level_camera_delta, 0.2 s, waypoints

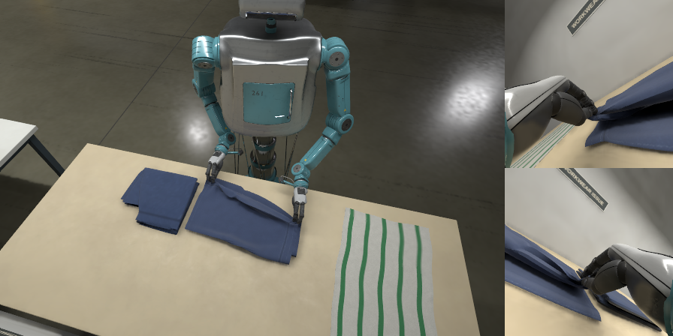R -176 1089 755, -17 66 -73, -37 -73 -57, 0, tips 14 46 122, 22 55 125, 3 54 124. L 188 1085 550, -15 66 -73, -6 73 68, 0, tips 13 -53 119, 21 -48 123, 3 -58 126. Base. Camera 1951, 0 80 60, 100 -1 0

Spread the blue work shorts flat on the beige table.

R502501504t504523488i498480490m501491496 L502503505500500500500t505484491i499512494m501513493
